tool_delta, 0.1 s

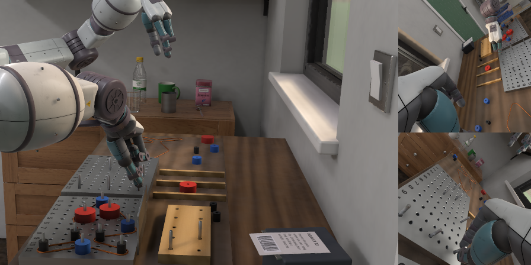R -121 401 1123, 31 95 5, 12 -9 99, 0, tips 21 48 153, 24 70 155, 9 55 79. L -101 163 1550, 19 98 6, -45 4 89, 33, tips 21 -21 153, 22 -95 155, 8 -54 93. Camera 463, 1 25 97, 100 -4 0

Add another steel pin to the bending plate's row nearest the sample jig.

R500499501500500500500t500499500i500501499m500500500 L500500500500500500499t500500500i500500500m500501500
